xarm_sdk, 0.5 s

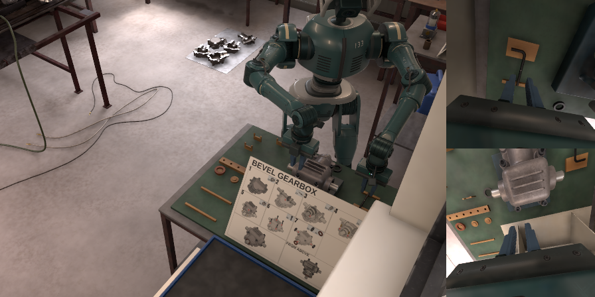R 600 -218 1080, -1 0 -100, 59 81 -1, 19. L 595 50 936, 0 0 -100, -59 -81 0, 22. Base. Camera 1645 -454 2157, -72 -1 -69, 0 100 -1
right.set_servo_cartesian([599.8, -217.9, 1080.1, -179.5, -0.2, 143.8])
right.set_gripper_position(148)
left.set_servo_cartesian([595.0, 50.1, 936.3, 179.8, 0.1, -35.9])
left.set_gripper_position(169)
base.move(0.0, 0.0, 0.0)

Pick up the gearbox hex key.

right.set_servo_cartesian([599.7, -217.8, 1080.2, -179.6, -0.2, 143.8])
left.set_servo_cartesian([594.7, 51.2, 903.1, 180.3, 0.3, -36.0])
base.move(-0.2, 0.1, 0.0)
